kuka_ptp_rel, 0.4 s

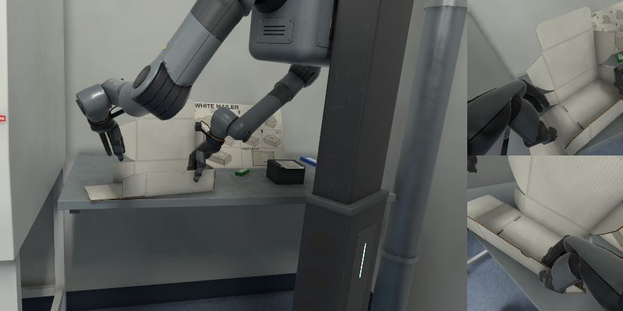R joints 41 37 -97 95 11 -54 124, 430 -18 854, -18 30 -94, 93 -25 -26, 0, tips 17 42 121, 24 57 124, 6 57 123, -13 56 121. L joints 7 32 -18 93 61 -51 -15, 548 197 941, -7 -32 -95, -87 49 -10, 41, tips 17 -18 124, 26 -76 125, 6 -76 124, -15 -76 121. Torso joints 871. Base. Camera -470 832 1224, 64 -74 -22, -74 -67 8

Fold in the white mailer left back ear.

R: PTP_REL {A1 -0.05, A2 14.49, A3 -4.20, A4 6.00, A5 -5.03, A6 14.12, A7 -7.72}
L: PTP_REL {A1 0.00, A2 -0.09, A3 -0.13, A4 0.08, A5 -0.30, A6 0.03, A7 0.22}
L: GRIP(41.7)
